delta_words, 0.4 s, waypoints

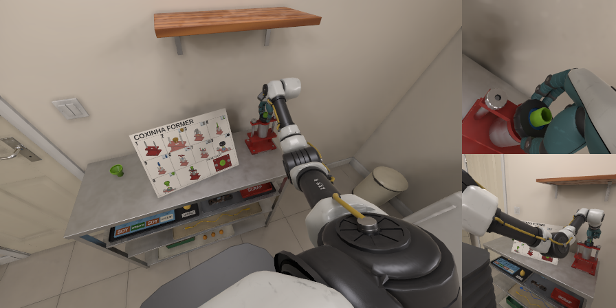R 172 493 700, 0 100 2, -30 -2 95, 48, tips 15 14 124, 25 77 125, 6 78 125, -10 43 56, -22 42 51. Base. Head -27 48. Camera 698, 0 74 67, 100 0 0

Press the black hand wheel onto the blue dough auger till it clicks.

R down 2 away 2 tipaway 0 close 15t506556475i496470491m499470489r500499500l500500500 B500500500
